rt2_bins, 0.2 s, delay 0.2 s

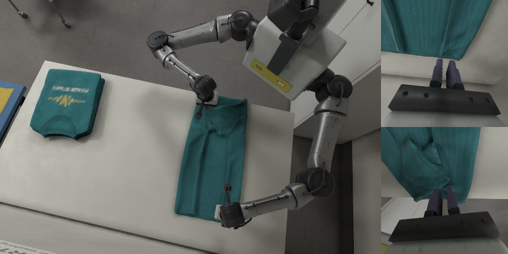R 345 -132 109, -9 17 -98, 50 -85 -19, 14. L 667 234 98, -1 2 -100, -50 87 2, 12. Base. Camera 779 96 1138, -27 -20 -94, -67 74 3

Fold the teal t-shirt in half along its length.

0 128 128 128 128 128 128 206 128 128 128 128 128 128 222 128 128 128
